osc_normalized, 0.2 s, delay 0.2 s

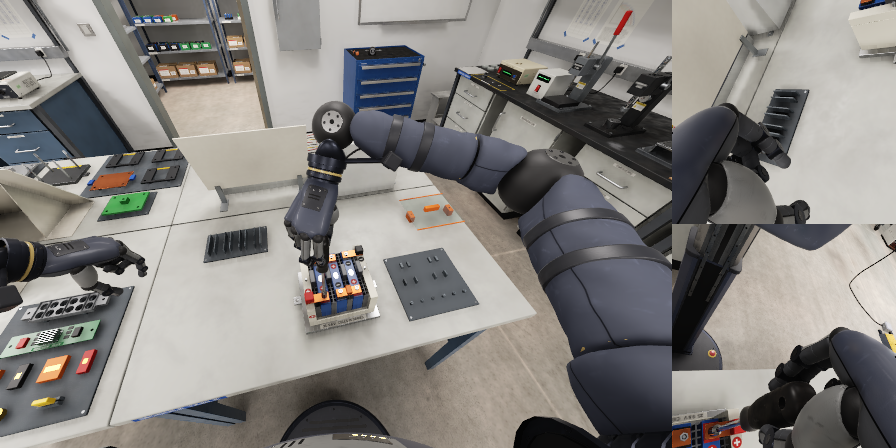R 398 10 304, 0 0 -100, -91 42 0, 28, tips 15 23 125, 24 65 126, 6 67 126, -10 40 66, -21 40 59. L 390 401 243, 0 0 -100, -82 57 0, 19, tips 15 -23 125, 16 -70 125, 6 -43 74, -10 -40 66, -21 -39 59. Base. Camera 129 -3 676, 67 -4 -74, -5 -100 0

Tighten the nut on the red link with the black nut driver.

[0.001, 0.003, -0.001, -0.001, 0.001, -0.551, 0.77, 0.000, 0.000, 0.000, -0.001, -0.009, -0.003, 0.000, 0.000, 0.000, 0.000, -0.001, -0.015, 0.005, 0.007, -0.008, 0.000, 0.000, 0.000, 0.000, 0.000, 0.000, 0.61, 0.000, 0.000, 0.000, 0.000, 0.000, 0.000, 0.000, 0.000, 0.000, 0.000, 0.000, 0.000, 0.000, 0.000, 0.000, 0.000, 0.000, 0.000]
